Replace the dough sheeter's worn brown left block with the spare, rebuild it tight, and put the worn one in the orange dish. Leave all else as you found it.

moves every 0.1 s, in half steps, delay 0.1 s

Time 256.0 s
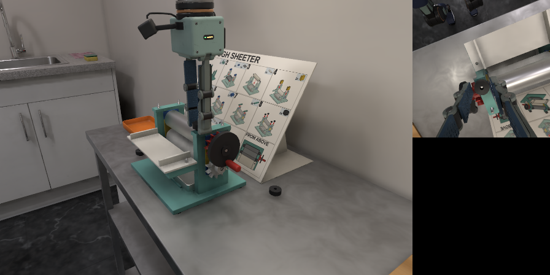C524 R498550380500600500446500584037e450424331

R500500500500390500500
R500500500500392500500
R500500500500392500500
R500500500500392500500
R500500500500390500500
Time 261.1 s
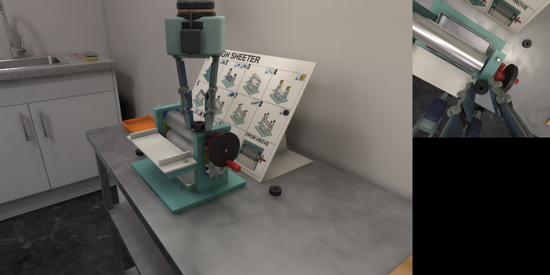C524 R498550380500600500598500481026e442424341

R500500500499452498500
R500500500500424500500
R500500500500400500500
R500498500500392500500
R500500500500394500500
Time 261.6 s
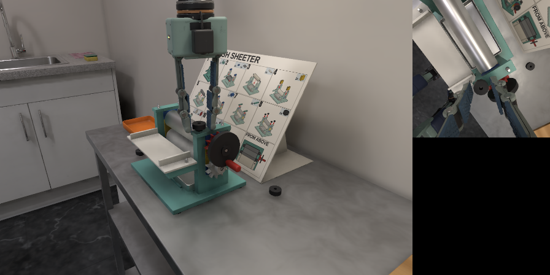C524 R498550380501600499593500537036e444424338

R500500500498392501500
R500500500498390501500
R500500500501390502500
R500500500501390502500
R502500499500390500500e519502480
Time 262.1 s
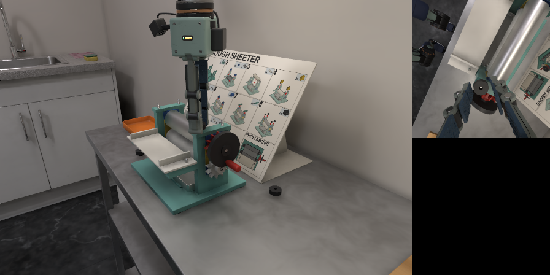C524 R498550380500600500515500599036e447424335

R500500500500392500500
R499500498500392500500
R499500498498390501500
R500500500498388501500
R501500502500392500500
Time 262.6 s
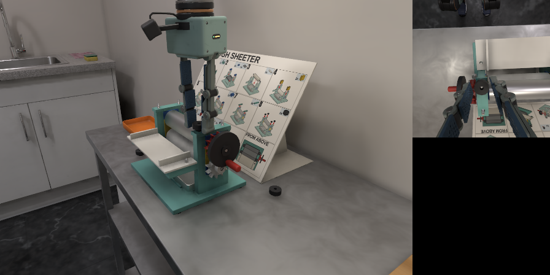C524 R498550379501600499422501562036e451424330

R500500500500392500500
R500500500500390500500
R500500500500392500500
R500500500500390500500
R500500500501392502500
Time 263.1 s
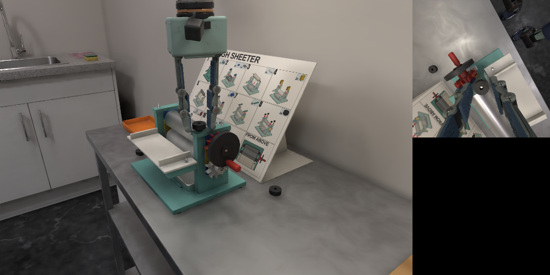C524 R498550380501600500407501464036e455425325

R500500500498392501500
R500500500500388500500
R498500501500390500500e528512473
R501500497500392500500
R502500499500396500500
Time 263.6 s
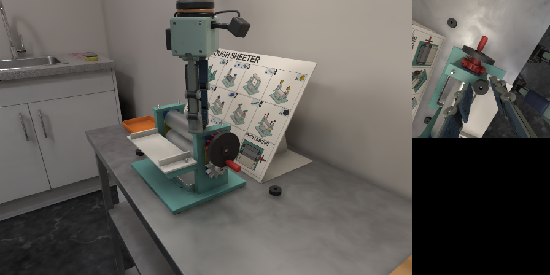C524 R497550380500600500484500401036e461428320

R501500502500436500500
R498500501500478500500
hold
hold
R500500500500502500464
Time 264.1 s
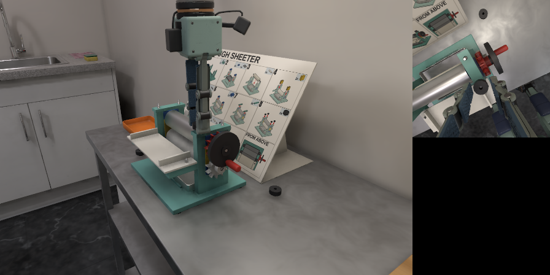C524 R498550380500600500533499406036e465429316

R500500500500506500500
R500500500500524500500
R502500499500548500500
R502502499500576500500
R502502499500598500500
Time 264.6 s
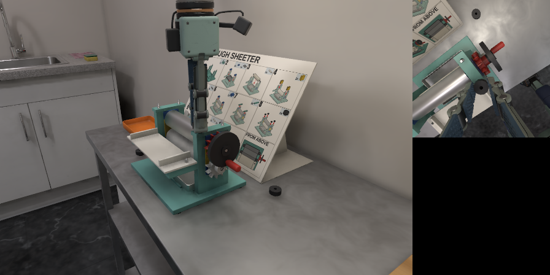C524 R497550380500600500507500400026e462428318

R502502499500610500500
R502502499500612500500
R502502499500612500500
R502502499500610500500
R501502497500610500500
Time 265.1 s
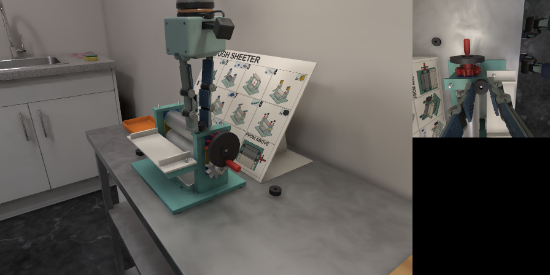C524 R498550380500600500425500434026e457426324

R501502497500608500500
R501502497499612498500
R502502499499610498500
R502502499500610500500
R501502497500610500500
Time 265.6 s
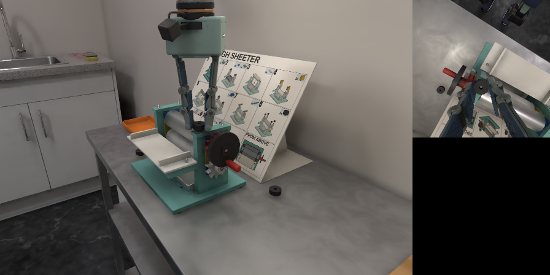C524 R498550380500600500409500542026e451425330

R499502498500610500500
R500502500500610500500
R500502500500608500500
R500502500500610500500
R500502500500608500500
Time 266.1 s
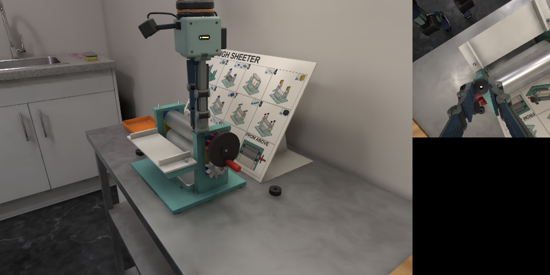C524 R498550380500600500491500600026e447424334

R500502500500608500500
R500502500500608500500
R500502500500608500500
R500502500500610500500e494500510
R500502500500610500500
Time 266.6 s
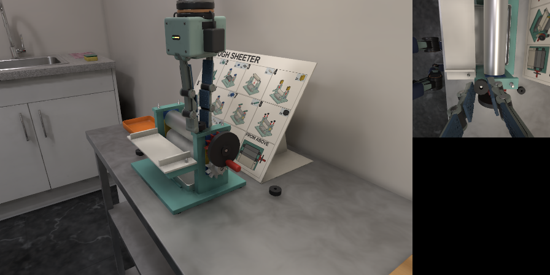C524 R498550380500600500575500566026e445424337

R500502500499608498500
R500502500499602498500
R500502500500566500500
hold
hold
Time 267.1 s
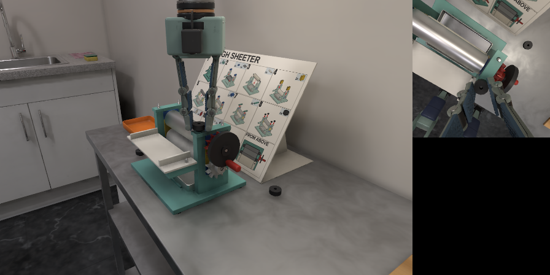C524 R498550380500600499598500482026e443424341

hold
R500502500500500500511
R500502500500496500500
R500502500500476500500
R500500500500450500500
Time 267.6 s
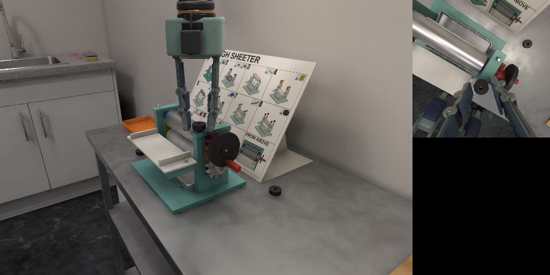C524 R498550380500600499599500484037e443424341

R500500500500422500500
R500500500500400500500
R500500500500392500500
R500500500500390500500
R500500500500390500500
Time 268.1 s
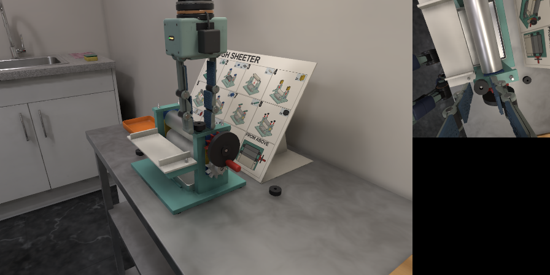C524 R498550380501600499570500572037e445424337

R500500500500392500500
R500500500498390501500
R500500500499392503500
R500500500501390502500
R502500499500392500500
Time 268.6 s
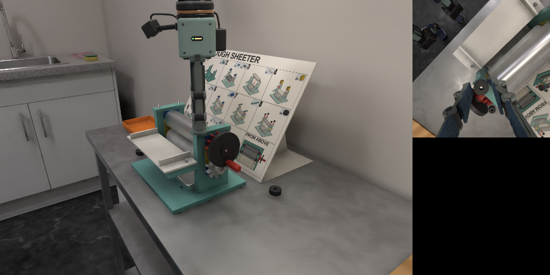C524 R498550380500600500473500596037e449424333

R500500500500392500500
R500500500500388500500
R500500500500390500500
R500500500498392501500
R500500500498392501500e520506479
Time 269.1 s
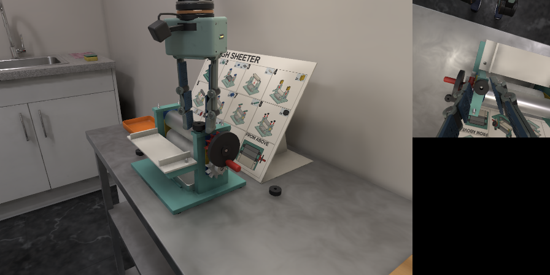C524 R498550380500600499403501526037e453425329

R500500500500390500500
R500500500500390500500
R500500500500390500500
R500500500500390500500
R499500498500390500500
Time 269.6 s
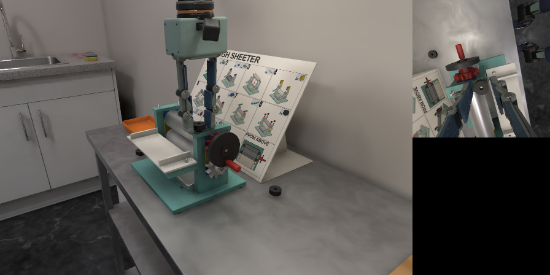C524 R498550380501600500422500437037e457426324

R500500500500392500500
R500500500499392503500
R500500500498390501500
R500500500500398500500
R500500500502436499500
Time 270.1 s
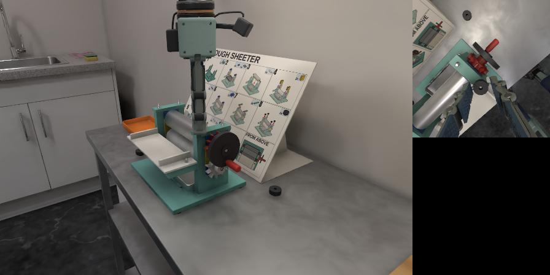C524 R498550380500600499515499401037e462428319

hold
R500500500500498500500
hold
R500500500500500500464
R500500500500502500500
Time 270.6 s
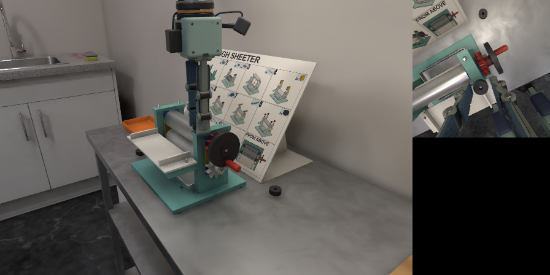C524 R498550379500600500533499406037e464429317

R500500500500506500500
R500500500500524500500
R502500499500548500500
R500500500500578500500
R499500498500600500500
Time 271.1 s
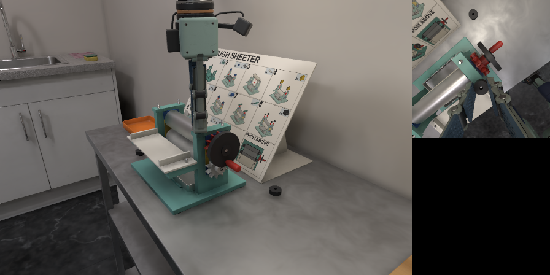C524 R498550380500600500508500400025e463429318

R499500498500610500500
R501500497500610500500
R502500499500610500500
R502500499500608500500
R500500500500610500500
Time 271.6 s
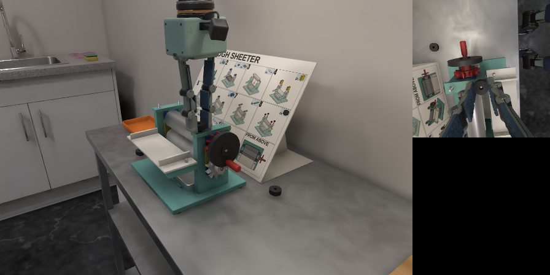C524 R498550380500600500418500443024e457426324

R500500500500608500500
R499500498500610500500
R501500497500610500500
R501500497500608500500
R500500500500612500500e491498512
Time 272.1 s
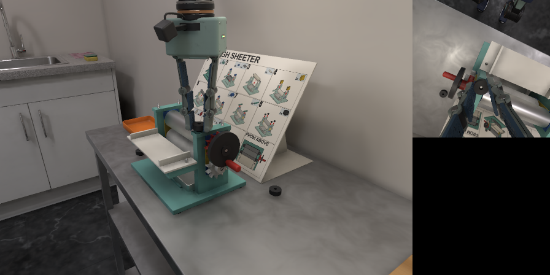C524 R498550380500600500414500551024e451425330

R500500500500610500500
R500502500500608500500
R500502500500612500500
R500502500500610500500
R500502500499608498500
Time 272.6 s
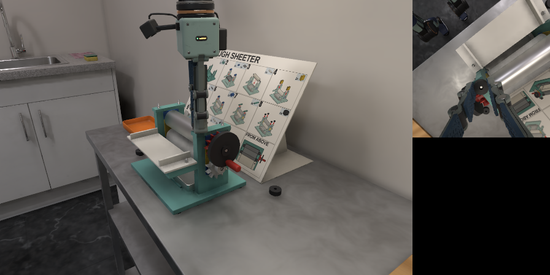C524 R498550380500600500491500600024e449424333

R500502500499610498500
R500502500500610500500
R500502500500610500500
R500502500500610500500
R500502500499612498500
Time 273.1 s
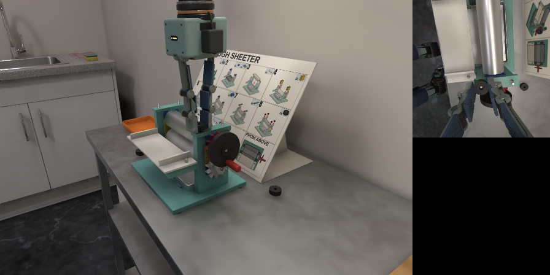C524 R498550380500600500581500558024e445424337

R500502500499610498500
R500502500500602500500
R500502500500564500500
R500502500499522498500
hold
